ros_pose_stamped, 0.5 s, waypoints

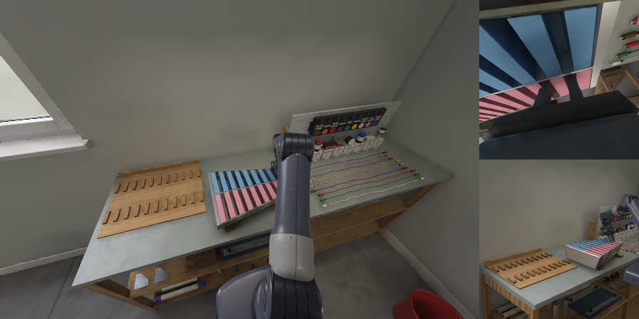R 507 -245 113, -49 0 -87, 1 -100 0, 31. Base. Camera 24 130 760, 73 -20 -65, -26 -97 0
pose: {position: {x: 0.5075, y: -0.2446, z: 0.1135}, orientation: {x: -0.968, y: -0.007, z: 0.252, w: 0.001}}
gripper: {position: 0.0308}
base: {forward: 0.0000, left: 0.0000, turn_left: 0.000}

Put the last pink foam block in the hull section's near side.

pose: {position: {x: 0.4922, y: -0.2335, z: 0.1988}, orientation: {x: -0.968, y: -0.007, z: 0.252, w: 0.001}}
gripper: {position: 0.0708}
base: {forward: 0.0000, left: 0.0001, turn_left: 0.000}
